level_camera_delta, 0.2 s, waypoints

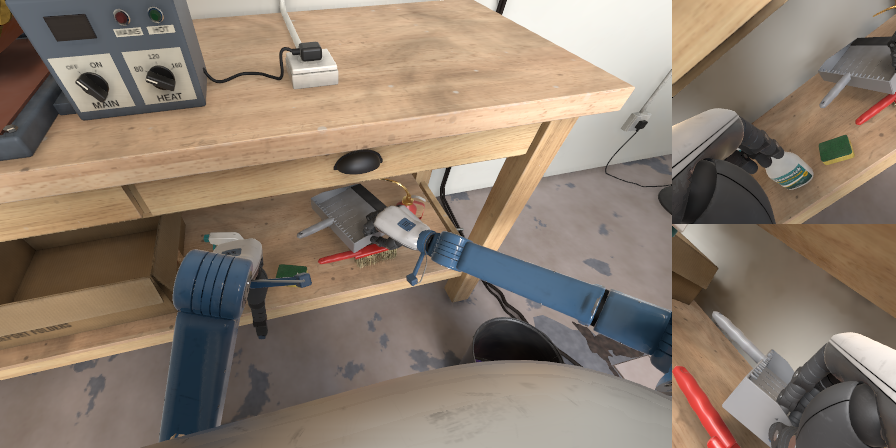R 115 780 638, -31 86 42, -61 -51 60, 0, tips 22 62 173, 29 81 177, 5 80 176, -18 78 172, -39 83 155. L -165 608 346, 0 100 0, 24 0 -97, 136, tips 21 15 175, 30 -148 177, 6 -149 178, -18 -150 173, -40 -147 146. Head -14 48. Camera 920, 0 75 67, 100 0 0

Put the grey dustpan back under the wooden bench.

R462500539503518500500t496517493i500476489m501491495r500497499l500501500 L500500500500500500500 E499500
